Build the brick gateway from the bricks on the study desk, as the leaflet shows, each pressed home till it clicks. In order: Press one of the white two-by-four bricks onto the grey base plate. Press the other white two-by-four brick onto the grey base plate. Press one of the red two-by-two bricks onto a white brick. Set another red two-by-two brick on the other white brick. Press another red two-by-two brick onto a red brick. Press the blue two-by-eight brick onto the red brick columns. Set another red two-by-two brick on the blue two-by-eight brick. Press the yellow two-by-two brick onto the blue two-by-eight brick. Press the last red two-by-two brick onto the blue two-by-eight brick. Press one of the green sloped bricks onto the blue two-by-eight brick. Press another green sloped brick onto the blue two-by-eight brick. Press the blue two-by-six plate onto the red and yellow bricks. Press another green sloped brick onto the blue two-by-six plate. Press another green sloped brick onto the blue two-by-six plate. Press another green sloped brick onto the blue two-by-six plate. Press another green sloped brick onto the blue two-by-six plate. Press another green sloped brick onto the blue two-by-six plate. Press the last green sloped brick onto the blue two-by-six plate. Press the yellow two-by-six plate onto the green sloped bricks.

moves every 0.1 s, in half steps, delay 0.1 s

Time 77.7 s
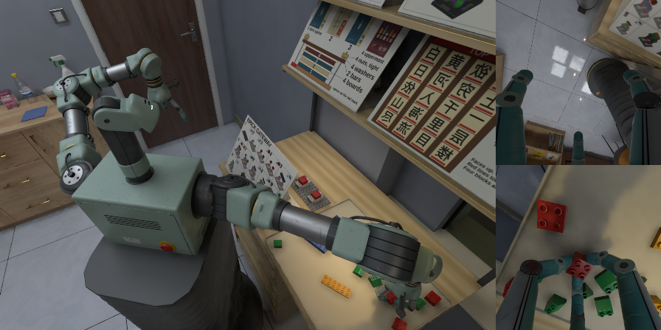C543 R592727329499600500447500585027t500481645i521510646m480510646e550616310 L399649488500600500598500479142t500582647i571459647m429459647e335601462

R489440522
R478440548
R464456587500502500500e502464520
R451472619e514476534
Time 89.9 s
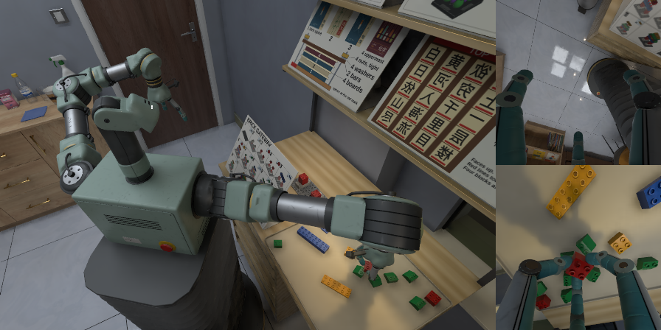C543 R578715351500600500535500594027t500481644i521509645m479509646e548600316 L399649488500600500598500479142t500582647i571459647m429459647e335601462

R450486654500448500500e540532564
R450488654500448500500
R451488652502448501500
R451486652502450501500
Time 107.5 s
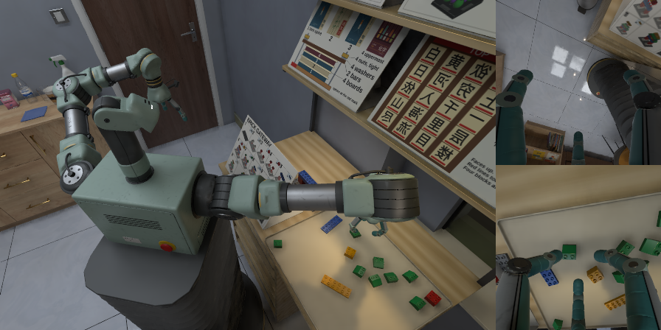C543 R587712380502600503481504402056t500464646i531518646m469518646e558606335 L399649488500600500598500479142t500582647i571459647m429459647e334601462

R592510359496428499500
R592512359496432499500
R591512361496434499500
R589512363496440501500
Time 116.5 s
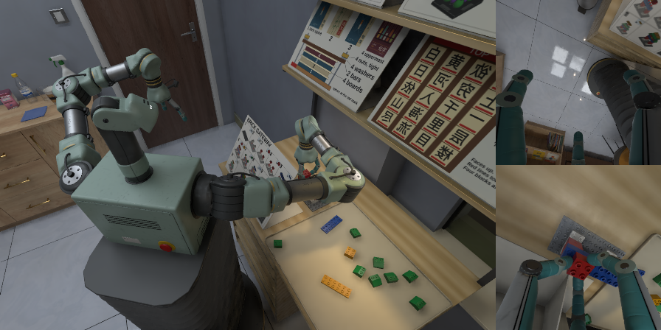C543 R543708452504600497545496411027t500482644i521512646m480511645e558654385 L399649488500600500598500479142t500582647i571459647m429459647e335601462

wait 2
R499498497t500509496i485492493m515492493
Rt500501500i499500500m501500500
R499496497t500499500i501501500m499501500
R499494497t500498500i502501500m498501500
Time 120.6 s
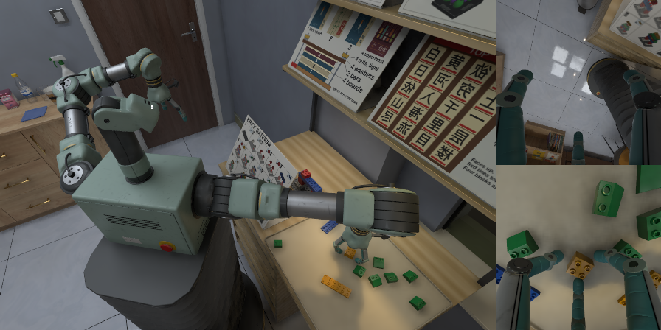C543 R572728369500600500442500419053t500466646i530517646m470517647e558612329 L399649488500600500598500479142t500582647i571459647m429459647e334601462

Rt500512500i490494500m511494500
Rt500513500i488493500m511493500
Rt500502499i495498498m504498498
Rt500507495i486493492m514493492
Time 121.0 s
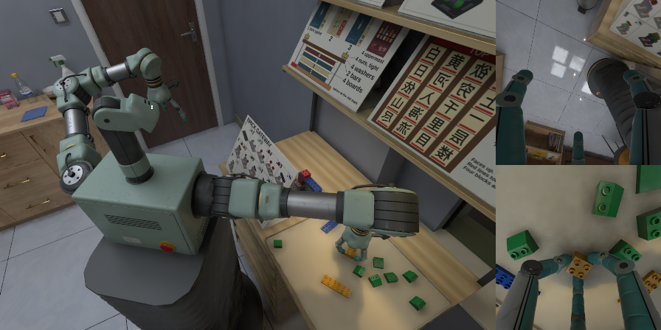C543 R572728369500600500442500419031t500479648i522512648m479512648e558612329 L399649488500600500598500479142t500582647i571459647m429459647e334601462

Rt500516490i475487484m524487484
Rt500521488i470485480m530485480
R499486497i471486482m529486482
R499464497t500519490
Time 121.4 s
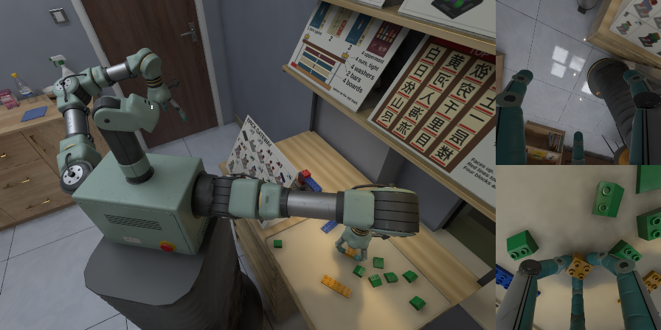C543 R572728369500600500442500419028t500480645i521510646m480510646e558612329 L399649488500600500598500479142t500582647i571459647m429459647e335601462

R496444507500504500500
R489432526500510500500
R477434558500528500500
R467444595500556500500
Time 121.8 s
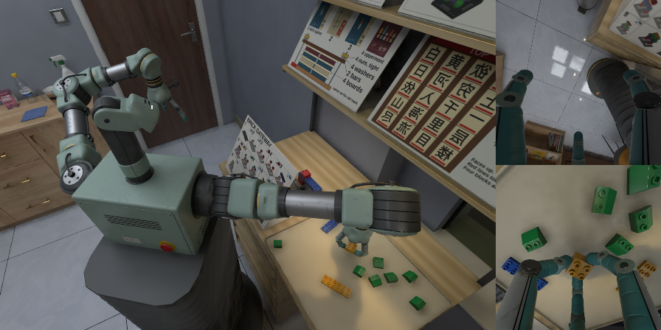C543 R571720371500600500439500421028t500481644i521510646m480510646e556607328 L399649488500600500598500479142t500582647i571459647m429459647e334601462

R457454619500584500500
R456462631500606500500
R456464631500618500500
R457464627500624500500
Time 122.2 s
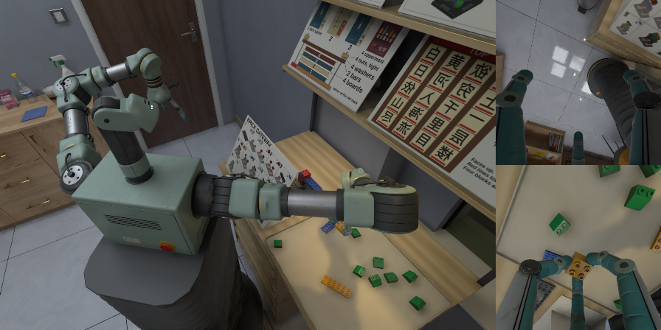C543 R565713390500600500410500456027t500481644i521510646m480510646e559611332 L399649488500600500598500479142t500582647i571459647m429459647e335601462

R456466622500626500500
R457466621501626498500
R457466621501626498500
R455464626500626500500
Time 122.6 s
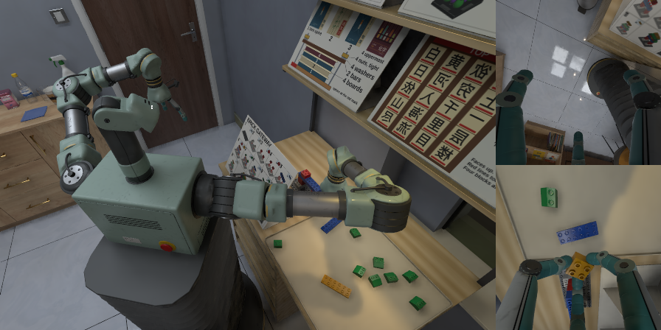C543 R558708410500600500403500524027t500481644i521510646m480510646e563625341 L399649488500600500598500479142t500582647i571459647m429459647e334601462

R454464628500620500500i470487482m529487482e504604619
R453464626500608500500
R457472614500586500500
R463486595500562500500
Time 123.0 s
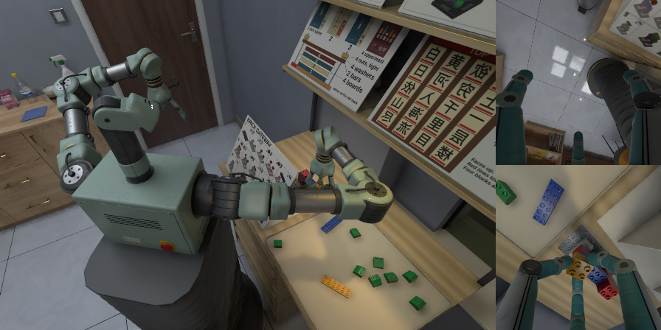C543 R552702431500600500437500578027t500481644i521510646m480510646e564641359 L399649488500600500598500479142t500582647i571459647m429459647e334601462

R473504569500538500500
R483522539
R491528516t500517491i470487482m530488482
hold
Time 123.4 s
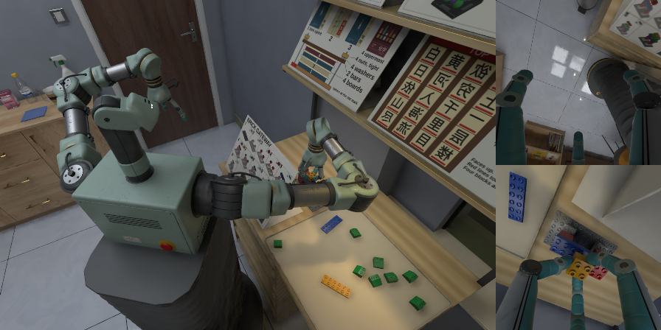C543 R548704442499600499456500590027t500481644i521510646m480510646e562649372 L399649488500600500598500479142t500582647i571459647m429459647e334601462

hold
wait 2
R499498497
R498498499
R497502503504500501500
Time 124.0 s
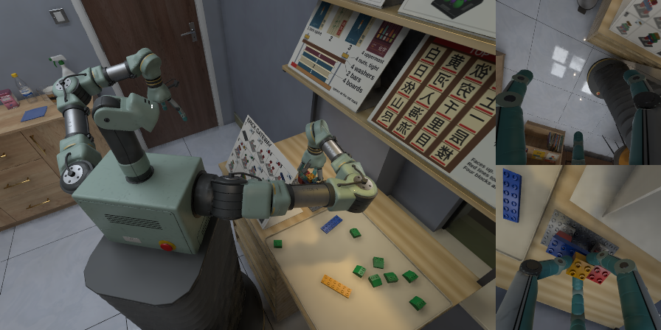C543 R547706442499600500456500590027t500482644i521510646m480510646e562650373 L399649488500600500598500479142t500582647i571459647m429459647e334601462

R496504507508502502500
R496506505508502502500t500516492i469488482
R497504501
R498504499
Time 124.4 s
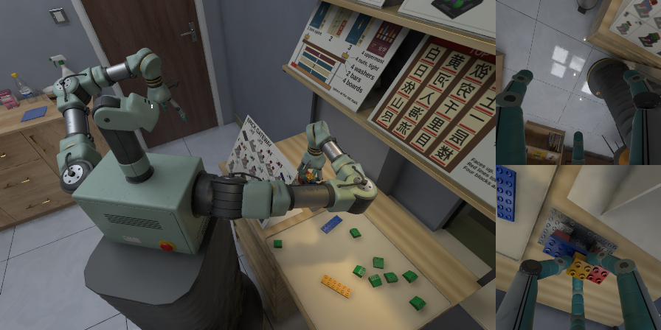C543 R547707443498600502457497590027t500482644i521510646m480510646e562651372 L399649488500600500598500479142t500582647i571459647m429459647e334601462

hold
R498502499i469488481m531488481
hold
hold
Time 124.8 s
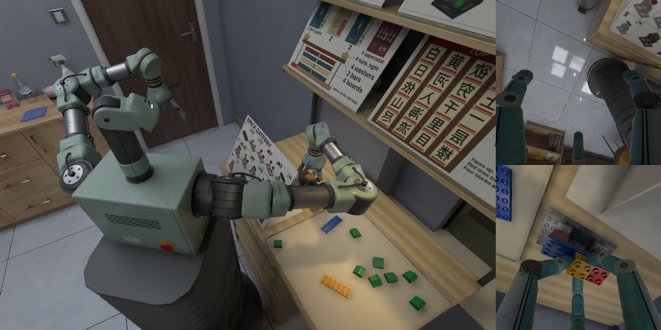C543 R547708443498600503457496590027t500482644i521510646m480510646e562651372 L399649488500600500598500479142t500582647i571459647m429459647e334601462

hold
R497506497
R497512497
R497518497
R499522497
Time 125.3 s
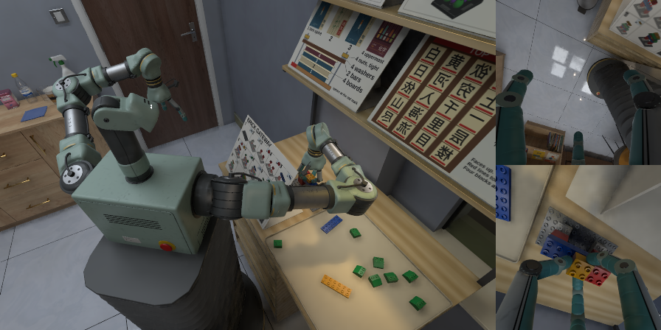C543 R547708443498600504457496590027t500482644i521510646m480510646e562652372 L399649488500600500598500479142t500582647i571459647m429459647e334601462

R498522499
R498520499t500517491i471485482m528485482
R498512499
R498504499
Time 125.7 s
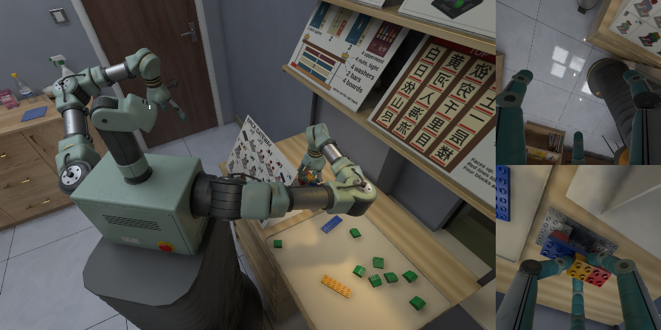C543 R547709443499600504457496590026t500482643i521510645m480510645e561652372 L399649488500600500598500479142t500582647i571459647m429459647e335601462

hold
R499502497
hold
hold
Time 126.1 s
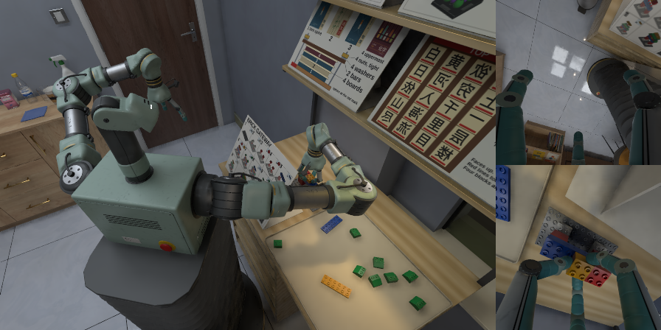C543 R547708443498600504457496590026t500482644i521510645m480510645e561652372 L399649488500600500598500479142t500582647i571459647m429459647e335601462

R499500497t500513494i478489488m522489488
R499498497t500505498i492496497m508496497
Rt500499500i501500500m499500500
R499496497t500498500i501501500m499501500
R497484497t500497500i502501500m498501500
R497470497t500496500i503502500m497502500
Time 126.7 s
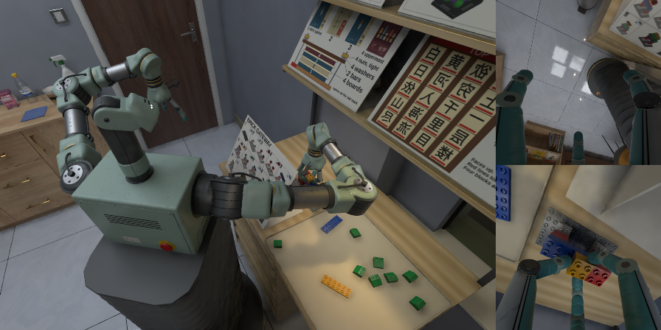C543 R547708443498600503457496590031t500480644i523511646m478511646e562652372 L399649488500600500598500479142t500582647i571459647m429459647e334601462

R498458499t500491501i505505500m494505500
R498456499t500491502
R496468499t500493502
Rt500496501
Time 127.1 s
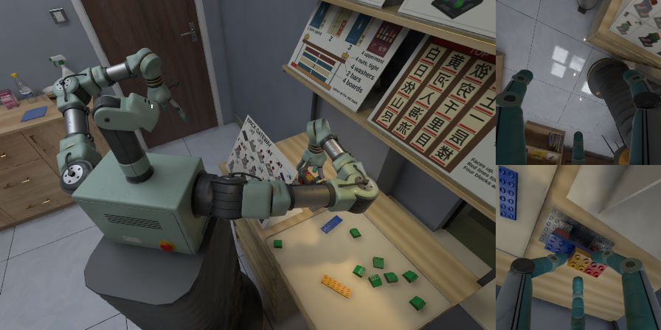C543 R547703443498600503457496590046t500470645i528515646m472515646e562650372 L399649488500600500598500479142t500582647i571459647m429459647e334601462

Rt500498501
R499496497
hold
Rt500499500
R498498499499500497500t500505500i496498500m504499500
R497500503495500496500
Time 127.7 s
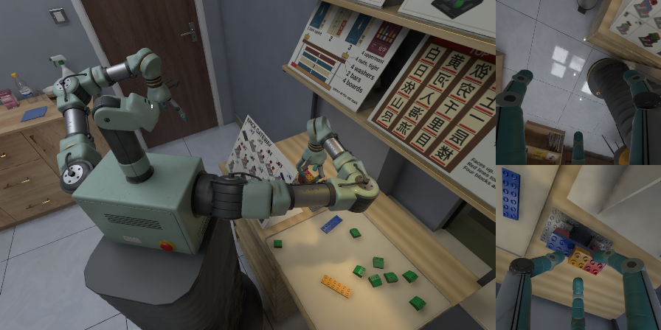C543 R547701443498600503457496590049t500468647i529516646m471516646e562649372 L399649488500600500598500479142t500582647i571459647m429459647e334601462

R495500503493500496500t500505500m503498500
R495498503t500505500i496498500m503498500
Rt500505500m503498500
Rt500505500i496498500m503498500
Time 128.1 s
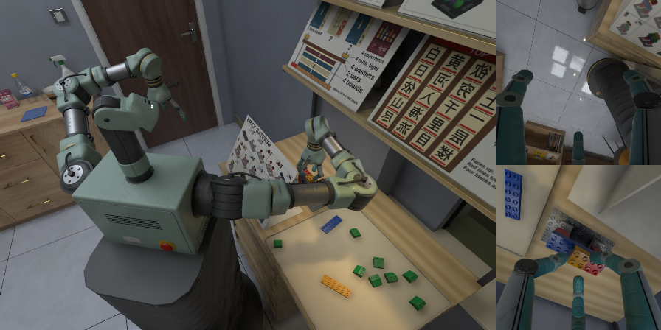C543 R547702444500600500457500590040t500474647i525514646m475514646e562649375 L399649488500600500598500479142t500582647i571459647m429459647e334601462

Rt500505500i496498500m503498500
Rt500505500m503498500
Rt500505500i496498500m503498500
Rt500505500m503498500
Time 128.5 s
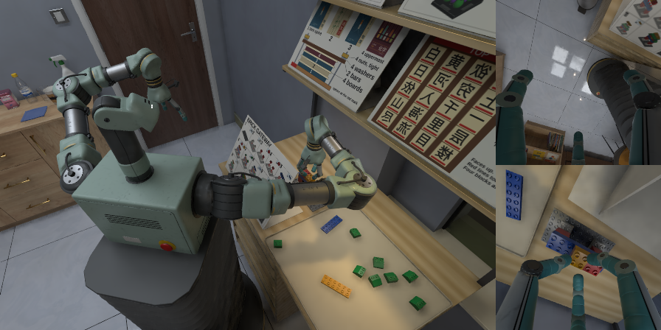C543 R547702444500600500457500590029t500480647i520512646m479512646e562649375 L399649488500600500598500479142t500582647i571459647m429459647e334601462

Rt500505500i496498500m503498500
Rt500505500i496498500m503498500
Rt500505500m503498500
Rt500505500i496498500m504498500
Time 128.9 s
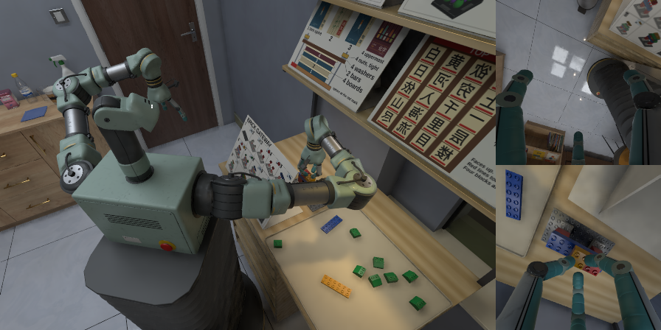C543 R547702444500600500457500590019t500486647i516509646m482510646e562649375 L399649488500600500598500479142t500582647i571459647m429459647e334601462

Rt500505500i496498500
Rt500505500i496498500m504498500
R498500499t500505500i496498500m504498500
R498504499i496498500
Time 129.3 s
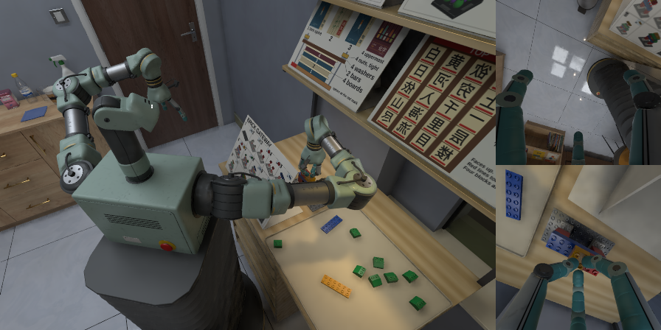C543 R547702444500600500457500590009t500493647i512507646m486508646e562649375 L399649488500600500598500479142t500582647i571459647m429459647e334601462

R499510497i496497500m504498500
R499516497i496497500m504498500
R497518497i495497500m504498500
R497522497i495497500m504497500
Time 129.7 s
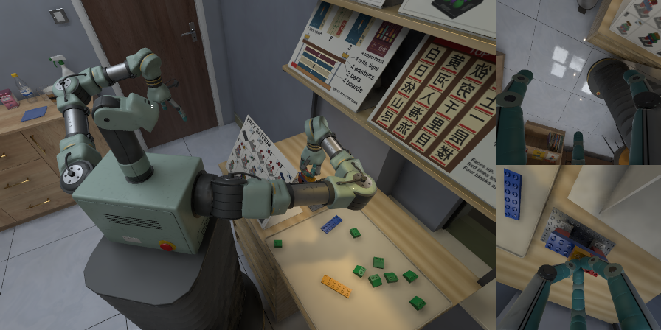C543 R547703444500600500457500590002t500495647i509505647m490506647e562650375 L399649488500600500598500479142t500582647i571459647m429459647e334601462

R499526497m505497500
R499530497
R499534496t500508496i490495494m509495494
Rt500521487i475487481m524487481
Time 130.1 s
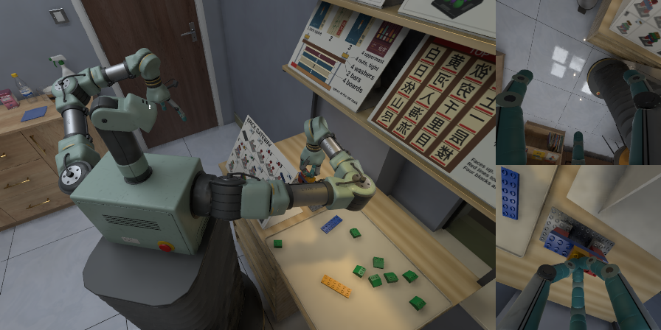C543 R547703444500600501457499590000t500494647i507503647m492504647e561650375 L398649488500600500598500479142t500582647i571459647m429459647e335601462

Rt500531477i464480465m535481466
Rt500532474i463479462m536480464
Ri464479464
Rt500531475
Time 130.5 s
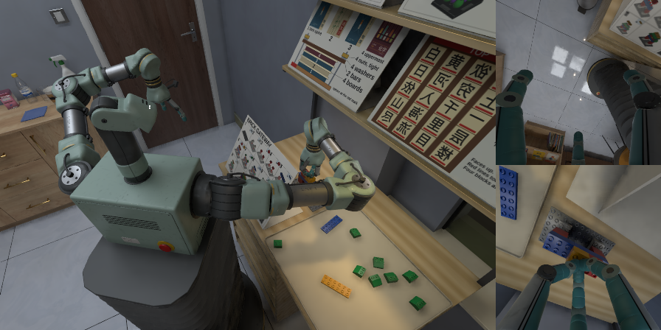C543 R547704444500600501457499590000t500496646i505504645m495504645e561650375 L399649488500600500598500479142t500582647i571459647m429459647e335601462

R501522496t500530476i465479465m534480466
R501506496t500518486i476485479m523486480
R501488492t500491498i503501497m497501497
R503480478497498501500t500477500i523512501m478512501
R506474456498496499500t500473501i525514502m476514502
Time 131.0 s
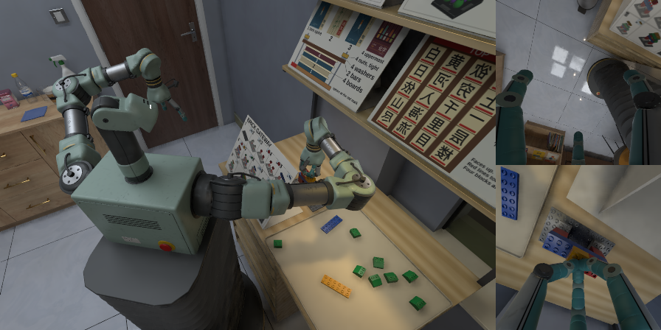C543 R547704444500600500457500590000t500492644i507504644m493504643e561650375 L399650488500600499598500479142t500582647i571459647m429459647e335601462

R509482419500492500500t500478502
R513496382500486500500
R516508354500480500500m496502501
R518514340500474500500
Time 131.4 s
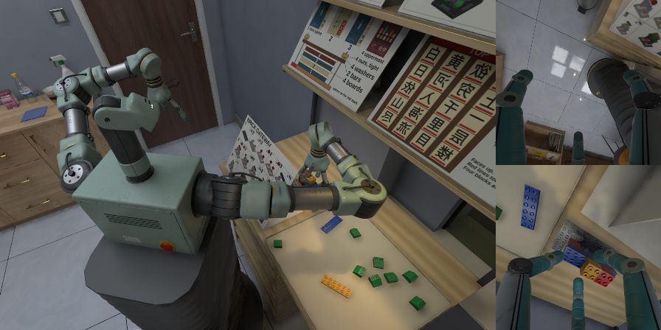C543 R549702431500600500452500588052t500466646i530517646m471517646e564645365 L399649488500600500598500479142t500582647i571459647m429459647e334601462

R520514334500470500500t500499500
R519514332500466500500e474346378
R517514331499464502500e461354393
R515514330499462502500e452372402
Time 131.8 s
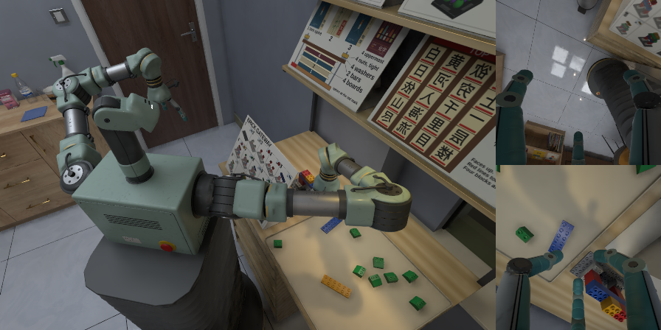C543 R553705404501600500438501578054t500465646i531517646m469517647e563624341 L399649488500600500598500479142t500582647i571459647m429459647e334601462

R514514328499460502500
R512516327500460500500
R505516327500460500500
R501516328500458500500
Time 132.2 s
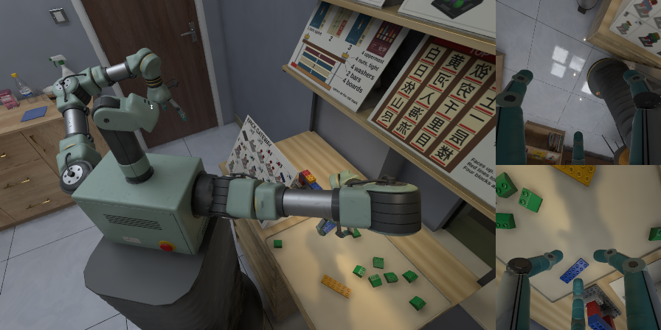C543 R555708377500600500422500563054t500465646i531517646m469517647e554603326 L399649488500600500598500479142t500582647i571459647m429459647e334601462

R497516329500458500500
R493516327500458500500
R488516328500460500500
R484516329500462500500
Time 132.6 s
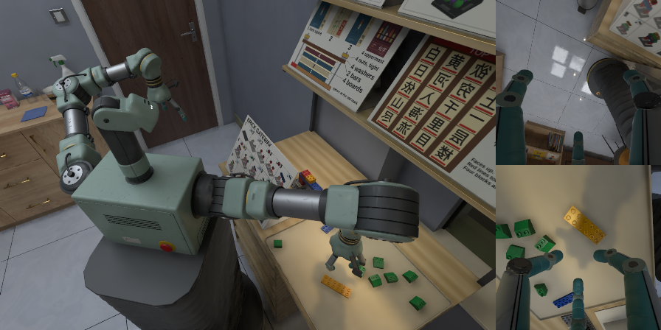C543 R555711349500600500410500543054t500465646i531517646m469517647e545592316 L399649488500600500598500479142t500582647i571459647m429459647e335601462

R483516331500464500500
R483514333500466500500e467490464
R486514336498470499500e450506433
R486512340499472497500e425524400
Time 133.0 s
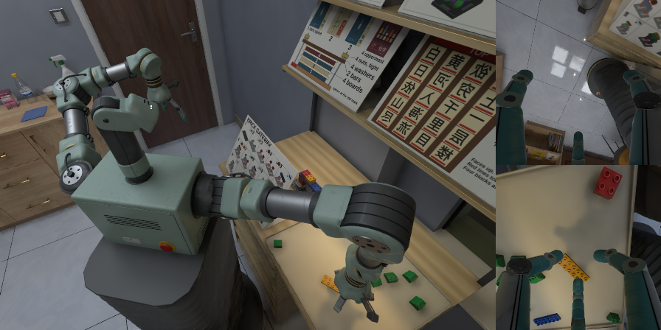C543 R553715322500600501403499524054t500465646i531517646m469517647e539588311 L399649488500600500598500479142t500582647i571459647m429459647e335601462

R484514354498476499500e412534390
R483514371500480500500e418538404
R485520405e444540433
R490528440e476538463
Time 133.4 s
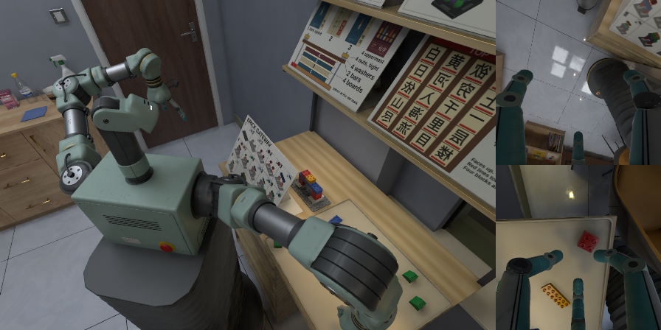C543 R551717299500600500401500512054t500465646i531517646m469517647e525592294 L399649488500600500598500479142t500582647i571459647m429459647e335601462

R495526471e493528481
hold
R497506495498498499500
R497500497
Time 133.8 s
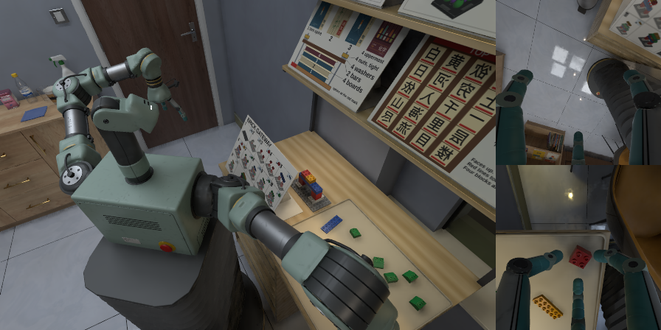C543 R550721294500600500401500510054t500465646i531517646m469517647e522598289 L399649488500600500598500479142t500582647i571459647m429459647e335601462

hold
hold
R499512497
R499526497
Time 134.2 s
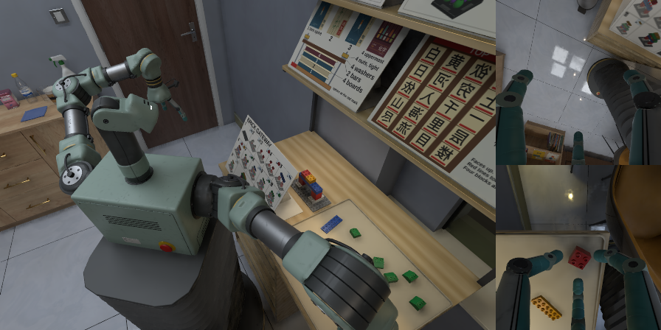C543 R550721293500600500400500509054t500465646i531517646m469517647e522598289 L399649488500600500598500479142t500582647i571459647m429459647e335601462

R499534497
R498532499
R499520497
R498510499
